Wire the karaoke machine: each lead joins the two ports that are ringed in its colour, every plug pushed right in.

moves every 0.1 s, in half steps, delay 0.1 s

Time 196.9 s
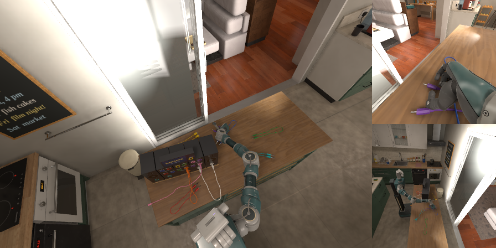C558 R530844447468583546581500558017t517524606i517568607m507544574r490540566l479539560e567776343

R501504497t500500501
Rt500502500i500500501m500500501
R498502496t501512496i502489495m500500498r500500498l501500498
R498502496t500501500i500501501m500499500r501500500l501499500
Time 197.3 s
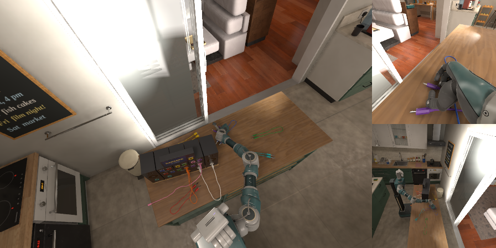C558 R530845447468583546581500558015t517525607i518566607m506544574r490540566l478540560e567777343

R498504496t500499501i499504502m500500501
R501502497m500500501r500500501l500500501
hold
hold
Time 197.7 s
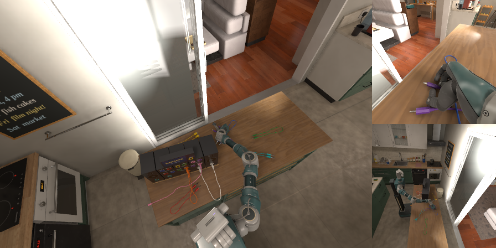C558 R530846447468583546581500558012t517528606i517566608m506543574r490540566l479539559e566777343

R498498496
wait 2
R498502496
R498504496
R500506496
R500506496
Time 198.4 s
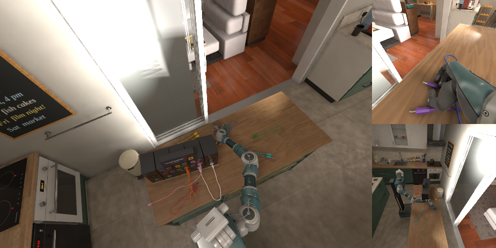C558 R530846447468583546581500558013t517527606i517566608m506543574r490540566l479539560e566778343

R500508496
R498498496
hold
Rr500500501
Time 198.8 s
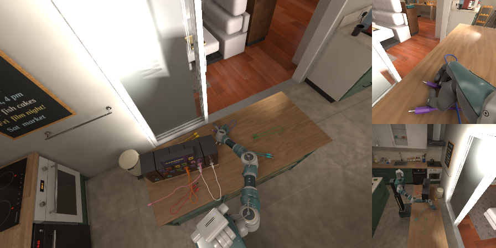C558 R530847447468583546581499558013t517527606i517566608m506543574r490540566l479539559e565778343

hold
hold
hold
Rt500503500i500497500
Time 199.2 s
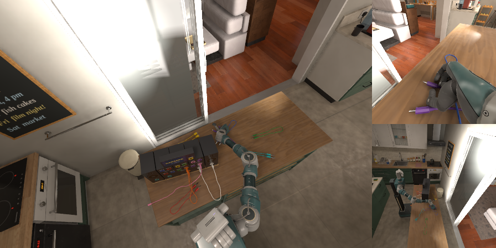C558 R530847447468583545581500558013t517527606i517566608m506543574r490540566l479539560e566778343

Rt500505500i500495500
Ri501495500
Ri501495500
Rt500502500i501495500
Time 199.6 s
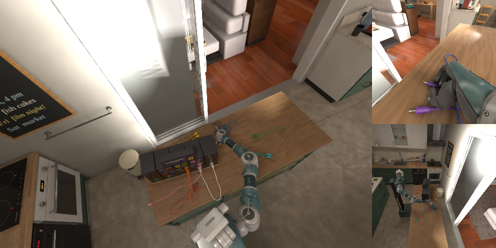C558 R530847447468583545581500558006t517532606i518562608m506543574r490540566l479539560e566778343

Ri500495500
Rt500502500i500495500
Rt500503500i500495500
Rt500500499i500498498
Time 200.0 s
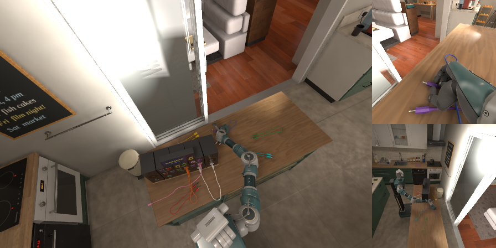C558 R530847447468583545581500558001t517534607i518557609m506543574r490540566l479539560e566778343

R499500498t501504498i501495497m500500498r500501498l500500499
R499502498t501508496i502492495m500500497r500500497l500500497
R498504496t501510496i502491495m500500497r500500497l501500497
Rt501510495i502490494m500500497r500500497
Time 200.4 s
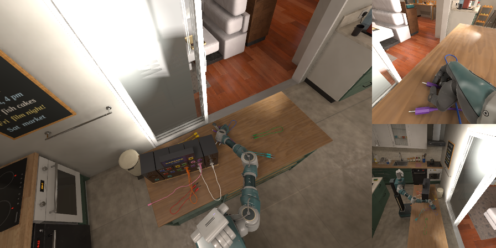C558 R530847447468583546581500558000t518534606i519556608m506543572r490540564l479539558e565778343

R498504496m500500497r500500497l501501498
Rm500500497r500500497l501500498
Rm500500497r500500497l500500498
R498504496
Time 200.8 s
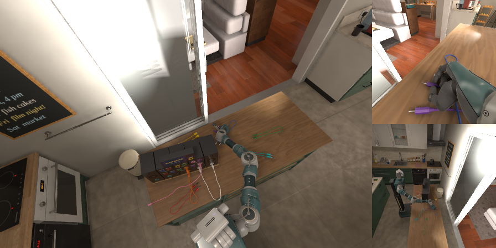C558 R530847447468583546581500558000t518535606i520556608m506543568r490540561l479540555e565778343

Rm500500497r500501497l500500498
hold
R500504496m500500497r500501497l500501498
R500504496
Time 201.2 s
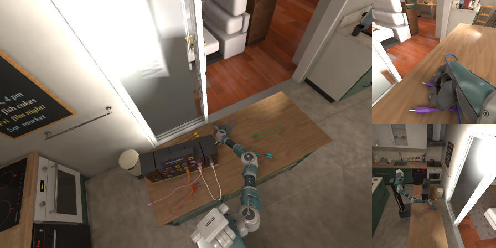C558 R530847447468583546581500558000t518535606i520556608m506543565r490541558l479540553e565778343

hold
Rm500502499r500501499l500501499
R500506496
hold
R500504496
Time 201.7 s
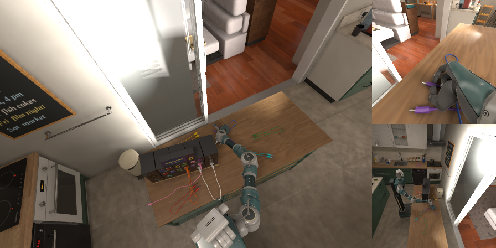C558 R530847447468583546581500558001t518535606i520556608m506545563r490542556l478541551e565778343

hold
hold
hold
R501498497t501513493i501486491r500501500
R501496497t501514493i501485491
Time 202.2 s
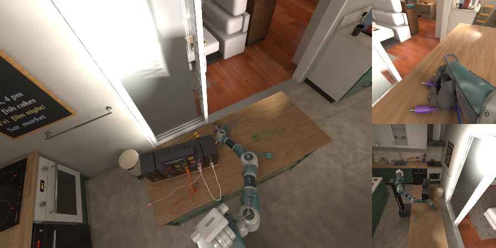C558 R530847447468583546581500558001t518535606i520556608m506545563r490542556l478542551e565778343

R501486497t502515492
R500474496t502515492
R500456496504498503500t502513493i502486491r499500499
R499440494505496506500t501509496i501490494
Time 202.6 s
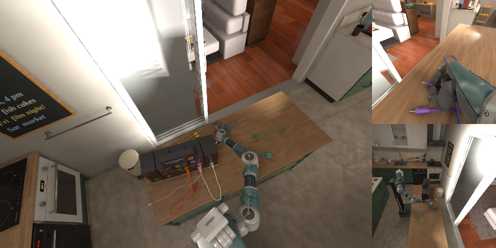C558 R530845447468583545581500558001t517535606i520556609m506545563r490543556l478542551e566777343

R501420493507494510500t501507497i501492496
R502406490509492513500
R501392488513490516500i502492495
R502386486514488520500t501508496i501491495
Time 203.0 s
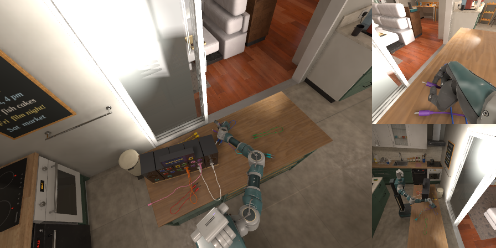C558 R530830446461579548579502561001t517534606i519555609m506545563r489543556l478542551e576771342

R501384488516486519500t501507496i501492495
R503384487516486519500t501509495i501491494
R501384488514488520500t501507496i502492495
R501386488514488520500
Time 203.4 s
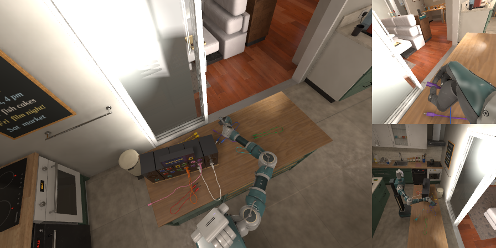C558 R531807444447567552573505568001t517534606i518555609m506545563r489543556l478542551e588764337

R501384488514488520500
R501386488514488520500e530472480
R501384488516488519500
R501384488515488517500
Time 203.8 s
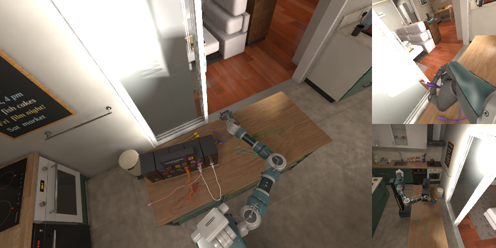C558 R531783443434554553566508574001t518534606i520555609m506545563r489543556l478542551e596758332

R501386488513488518500
R501386488514488520500
R501386488516488519500
R501384488516488519500
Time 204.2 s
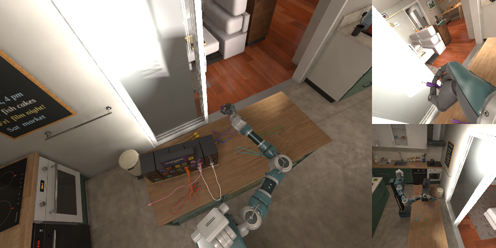C558 R531759441424539552559508581001t518534606i520555609m506545563r489543556l478542551e600754329

R498386487514488520500
R501386488514488520500e499480498
R499386489516488519500e495476503
R501384488516488519500
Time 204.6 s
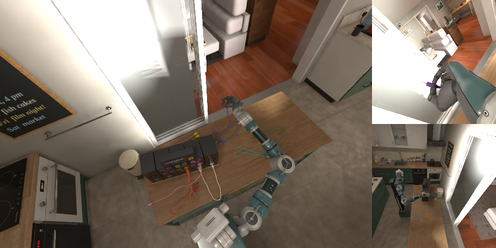C558 R531735439415523548551506586001t518534606i520555609m506545563r489543556l478542551e601751328

R498386487516488519500
R498388487513488518500
R499396489513488518500
R497408490513490516500
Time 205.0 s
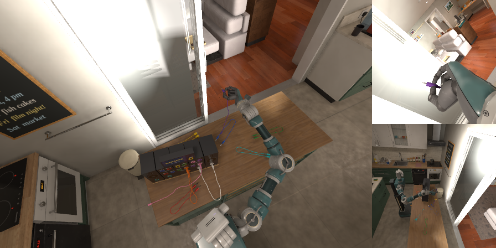C558 R531711437410507542543503590001t518534606i520555609m506545563r489543556l478542551e598746330

R498434492510494511500t501508496
R498456492505496506500t501510495i501490494
R499478494t501509496i501491495
R497492495501500502500t501507496i501492495
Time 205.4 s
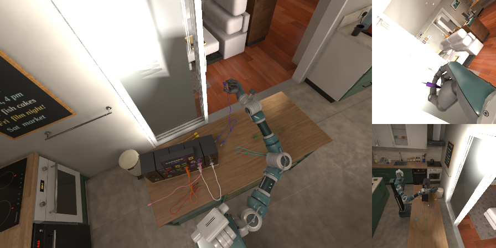C558 R531696436407496537537500593001t518534606i519555609m506545563r489543556l478542551e595744332

hold
hold
hold
hold
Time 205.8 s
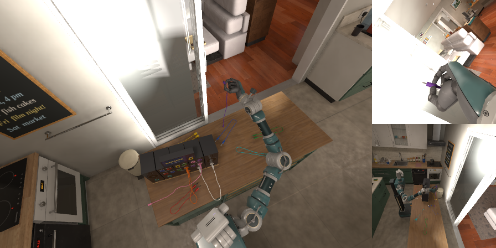C558 R531695436407496537537500593001t518534606i520555609m506545563r489543556l478542551e595743332

hold
R497500495
hold
hold
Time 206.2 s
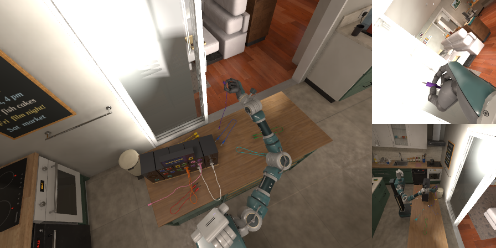C558 R531695436407496537537500593001t518534606i519555609m506545563r489543556l478542551e595743332

hold
hold
hold
hold
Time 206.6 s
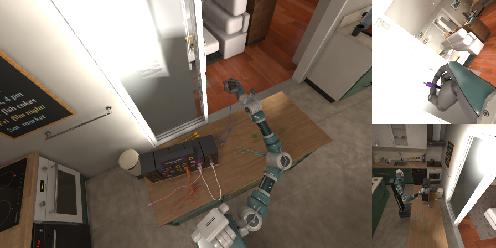C558 R530696436407496537537500593001t518534606i519555609m506545563r489543556l478542551e595744332

hold
hold
hold
hold
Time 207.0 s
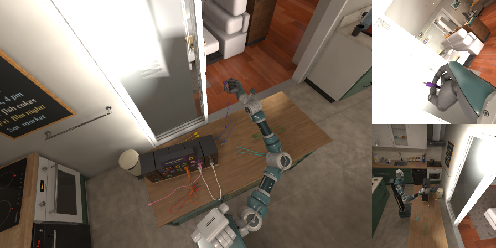C558 R531696436407496537537500593001t518534606i519555609m506545563r489543556l478542551e595744332

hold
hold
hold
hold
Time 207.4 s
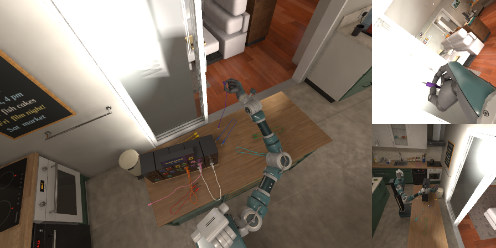C558 R530696436407496537537500593001t518534606i519555609m506545563r489543556l478542551e595744332

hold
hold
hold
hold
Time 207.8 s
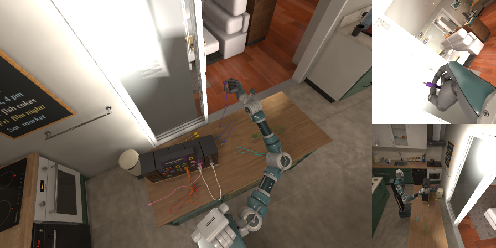C558 R530696436407496537537500593001t518534606i519555609m506545563r489543556l478542551e595744332

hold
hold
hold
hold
